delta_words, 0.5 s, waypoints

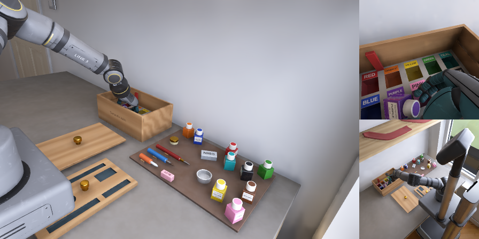R -189 400 835, -45 75 48, 89 44 14, 38, tips 12 14 104, 17 65 105, 4 65 105. Base. Camera 472, 4 46 89, 100 -9 0

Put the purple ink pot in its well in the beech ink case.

R right 0 close 17t500509500i500492500m500492500 B500500500
